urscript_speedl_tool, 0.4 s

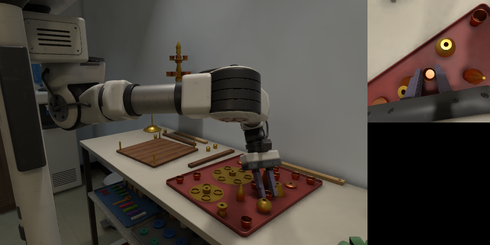R 247 360 622, 13 87 -48, -97 0 -26, 27. Base. Camera 387, 0 22 97, 100 1 0

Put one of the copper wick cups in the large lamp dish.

speedl(in_tool([0.019, 0.000, -0.036, 0.00, 0.00, 0.00]), a=5)
rq_move(220)
set_base([0.000, 0.000, 0.000])
